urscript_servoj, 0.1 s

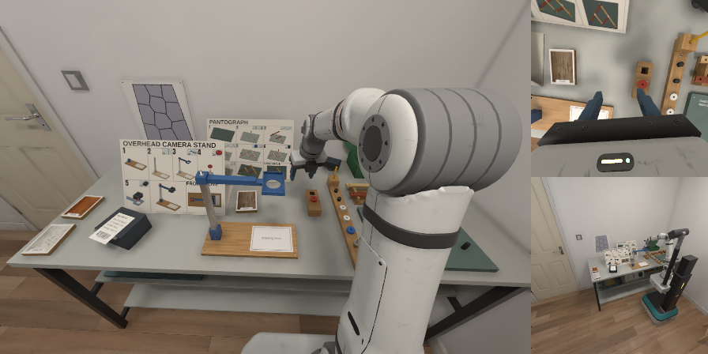R joints -3 13 105 4 46 -12, 593 41 185, 27 6 -96, 22 -98 0, 62. Torso joints 367. Base. Head 2 38. Camera 10 153 632, 79 3 -62, 4 -100 0
servoj([-0.0551, 0.2305, 1.8240, 0.0681, 0.8094, -0.2067])
rq_move(112)
set_torso([0.367])
set_base([0.000, 0.000, 0.0000])
set_head([0.0357, 0.6630])

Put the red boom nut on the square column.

servoj([-0.0045, 0.3644, 1.7371, 0.0069, 0.9177, -0.4378])
set_head([0.0368, 0.6631])
